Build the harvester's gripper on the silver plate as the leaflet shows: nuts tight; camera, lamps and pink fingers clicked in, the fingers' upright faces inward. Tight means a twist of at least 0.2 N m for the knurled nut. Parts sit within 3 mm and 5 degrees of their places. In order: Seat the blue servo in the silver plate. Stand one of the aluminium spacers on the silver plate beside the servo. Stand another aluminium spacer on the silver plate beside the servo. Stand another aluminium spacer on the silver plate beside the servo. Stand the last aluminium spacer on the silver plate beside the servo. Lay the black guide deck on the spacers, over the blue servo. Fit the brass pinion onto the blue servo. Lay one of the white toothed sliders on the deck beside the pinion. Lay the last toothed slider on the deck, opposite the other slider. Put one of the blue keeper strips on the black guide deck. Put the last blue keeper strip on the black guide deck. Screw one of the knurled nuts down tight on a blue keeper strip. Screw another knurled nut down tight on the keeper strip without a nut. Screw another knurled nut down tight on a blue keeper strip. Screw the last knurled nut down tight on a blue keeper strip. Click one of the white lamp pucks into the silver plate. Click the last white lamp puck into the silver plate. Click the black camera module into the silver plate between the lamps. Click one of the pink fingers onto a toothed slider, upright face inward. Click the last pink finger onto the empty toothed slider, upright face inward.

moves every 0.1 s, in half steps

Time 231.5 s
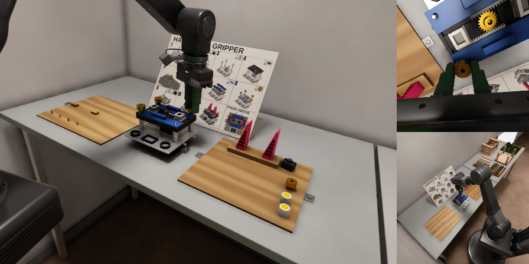C529 R503577421500600500440500580024e447457380

hold
hold
R498498499500546500500
R498498499500592500500
R498498499500610500500
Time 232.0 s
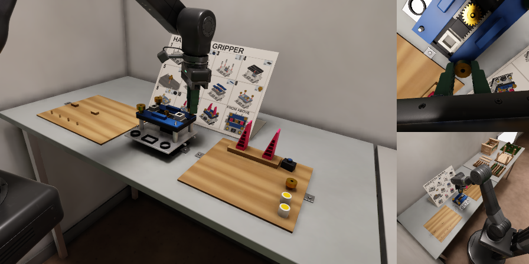C529 R503577421500600500480500598024e447457380

R498498499501612498500
R498498499501612498500
R498498499500612500500
R498498499500614500500
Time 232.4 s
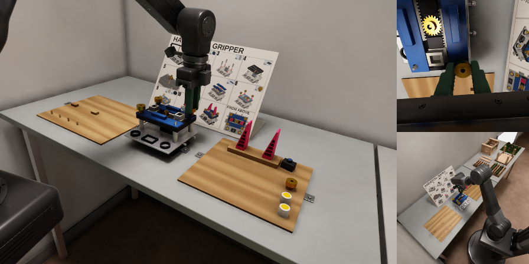C529 R503577421500600500559500581024e447457380

R498498499500614500500
R498498499500612500500
R498498499500612500500
R498498499500612500500
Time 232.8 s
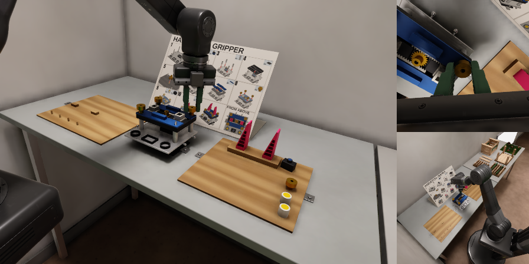C529 R503577421500600500599500510024e447457380

R498498499501612498500
R498498499501612498500
R496498499500612500500
R496498499500614500500
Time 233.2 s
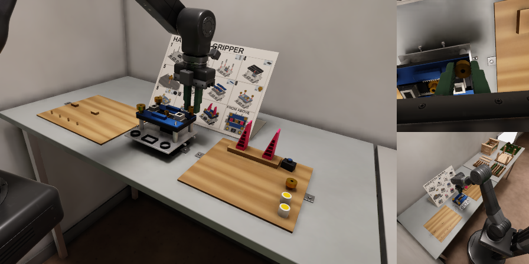C529 R503577421500600500574500433024e447457380

R496498499500614500500
R496498499500612500500
R496498499500612500500
R496498499500612500500
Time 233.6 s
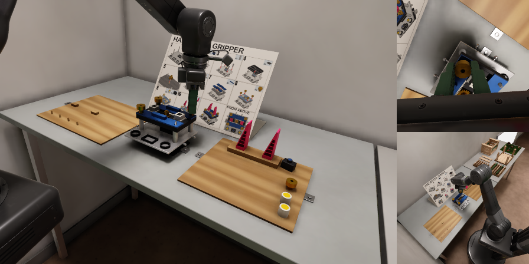C529 R503577421500600500500500400024e447457380

R496498499500612500500
R496496499500612500500
R496496499500614500500
R496496499500614500500
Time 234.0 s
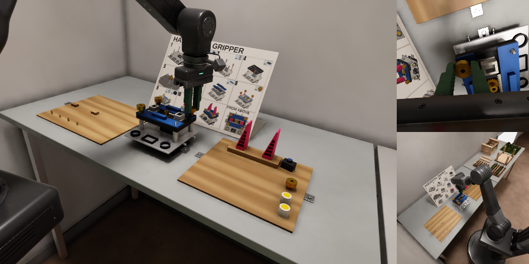C529 R503577421500600500426500433024e447457380

R496496499500612500500
R496496499500612500500
R498496499500612500500
R498496499500612500500
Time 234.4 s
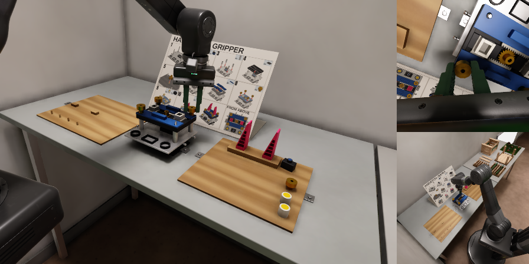C529 R503577421500600500400500510024e447457380

R498496499500606500511
R498496499500566500500
R498496499498524499500
hold
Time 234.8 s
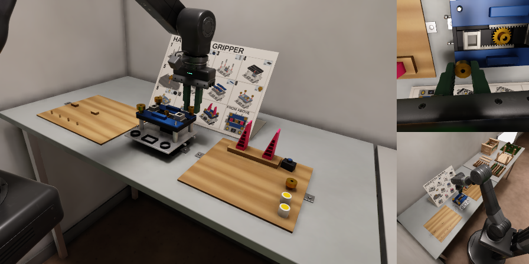C529 R503577421500600500412500548027e447457380

R498496499500500500500
hold
R496500499500492500500
R496500499500454500500
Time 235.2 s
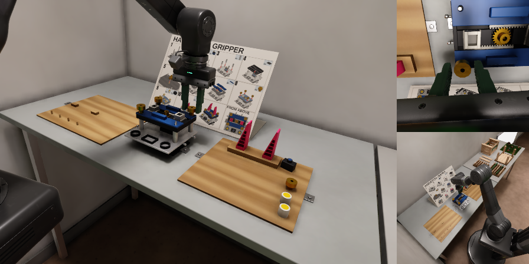C529 R503577422500600500410500543035e447457380

R498498499500412500500
R499498498500392500500
R499498498500388500500
R498498499500388500500
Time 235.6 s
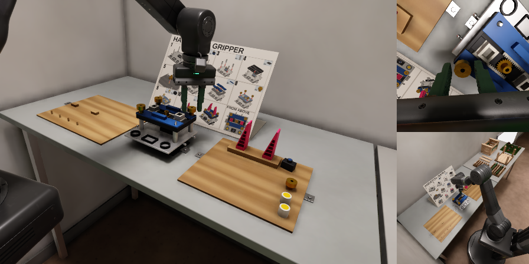C529 R503577421500600500406500466035e447457380

R498498499500388500500
R498498499500388500500
R498498499502388501500
R498498499502388501500
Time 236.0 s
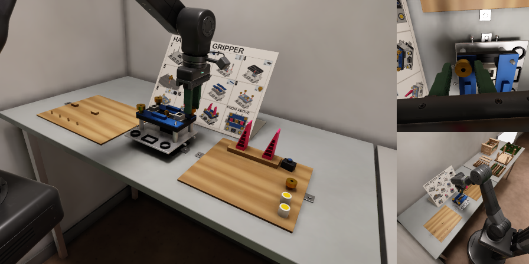C529 R503577422500600500462500407035e446457380

R499498498500388500500
R497498497500388500500
R496498499500388500500
R498498499500388500500
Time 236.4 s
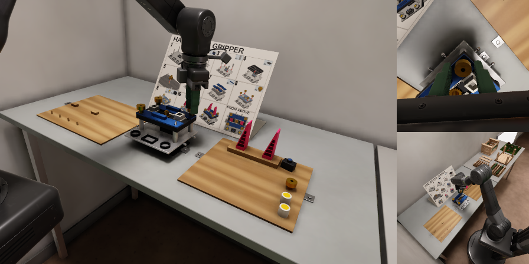C529 R503577421500600500543500410035e446457380

R498498499500388500500
R499500498500388500500
R499500498500388500500
R498498499500388500500
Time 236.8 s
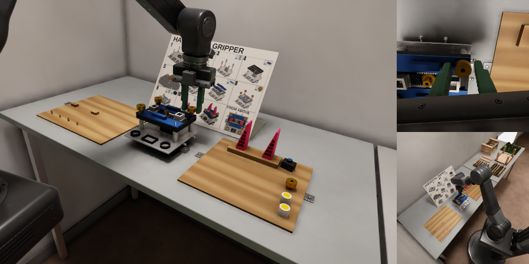C529 R503577421500600500596500471035e447457380

R498498499501388498500
R498498499501388498500
R497498497500388500500
R498498499500388500500
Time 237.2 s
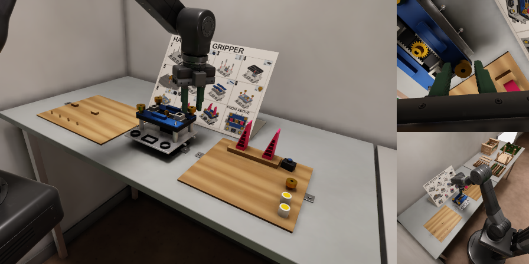C529 R503577421500600500586500552035e446457380

R498498499500388500500
R498498499500388500500
R499498498500388500500
R499498498500388500500
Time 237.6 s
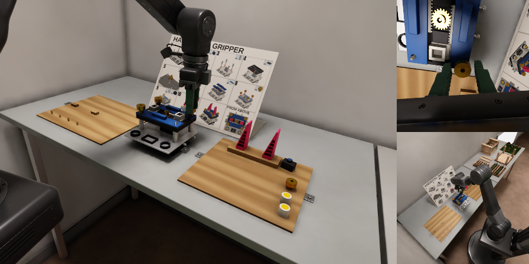C529 R503577421500600500519500598035e447457380

R498498499500388500500
R498498499500388500500
R498498499500396500466
R496498499502432501500
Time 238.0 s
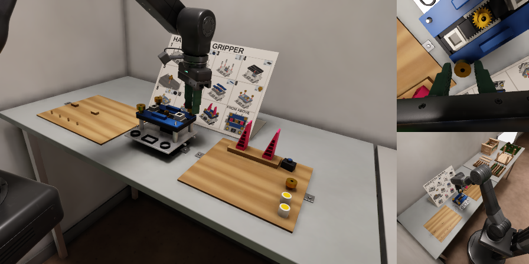C529 R503577422500600500445500584035e447457380

R496498499502472501500
R499498498
hold
R498498499500500500500
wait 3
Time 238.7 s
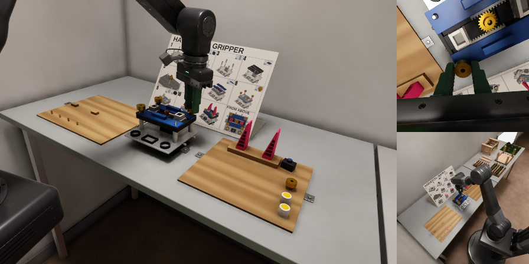C529 R503577421500600500440500580025e447457380

R498498499501546498500
R498498499501592498500
R498498499500610500500
R498498499500612500500
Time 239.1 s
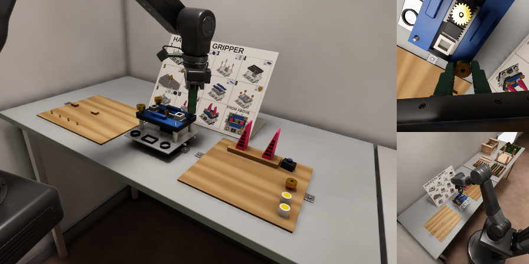C529 R503577421500600500500500600025e446457380

R498498499500614500500
R498498499500612500500
R498498499500612500500
R498498499500612500500
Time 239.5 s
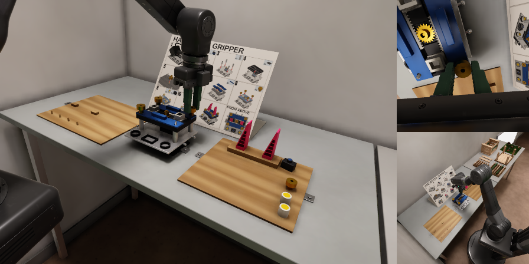C529 R503577421500600500574500567025e446457380

R498498499500614500500
R498498499500614500500
R499498498500612500500
R499498498500612500500
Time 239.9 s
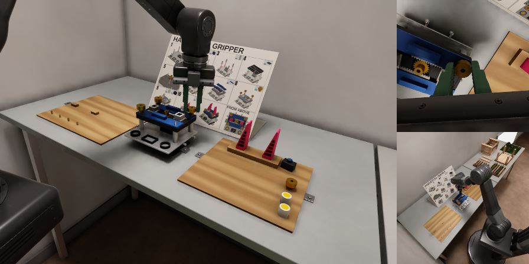C529 R503577422500600500599500490025e446457380

R496498499500612500500
R496498499500612500500
R496498499500612500500
R496498499500614500500
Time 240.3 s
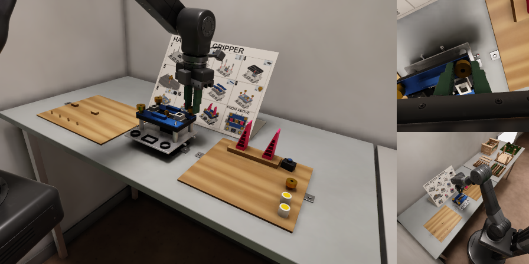C529 R503577421500600500559500419025e446457380

R496498499500614500500
R496498499500612500500
R496498499500612500500
R496498499500612500500
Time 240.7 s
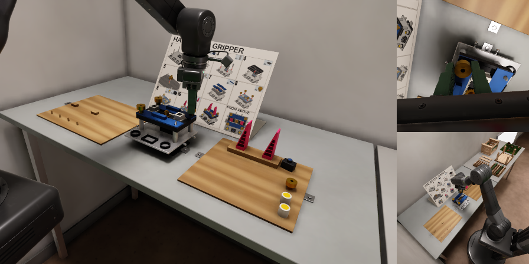C529 R503577421500600500479500402025e446457380

R496498499500612500500
R496498499500612500500
R496498499500614500500
R496498499500614500500
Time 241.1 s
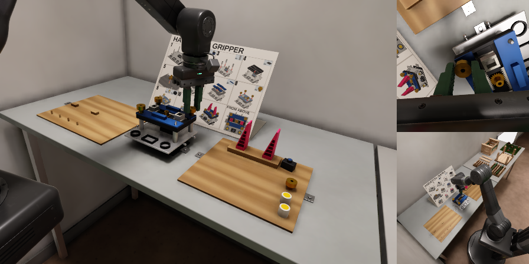C529 R503577421500600500413500450025e446457380

R496498499500612500500
R498498499500612500500
R498498499500612500500
R498496499500606500510
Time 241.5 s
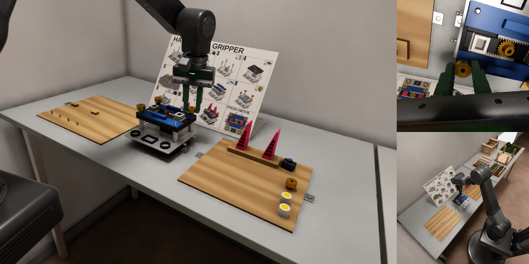C529 R503577421500600500405500530025e447457380

R498496499500566500509
R498496499500524500500
hold
hold
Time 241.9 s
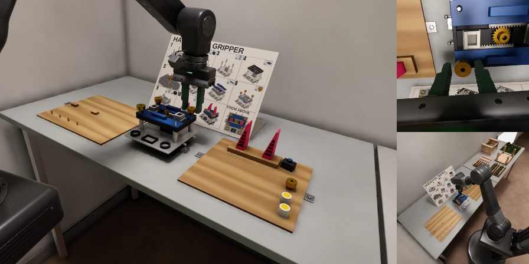C529 R503577421500600500412500548035e447457380

hold
R498500499500492500500
R498500499500454500500
R496498499500412500500
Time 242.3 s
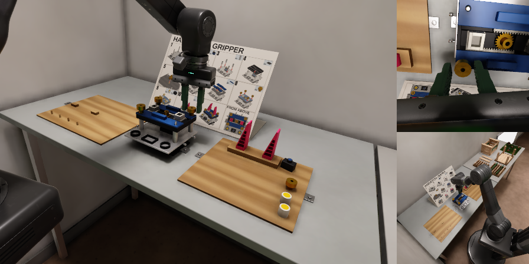C529 R503577422500600500404500527034e447457380

R496498499500392500500
R498498499500388500500
R499498498502388501500
R499498498502388501500
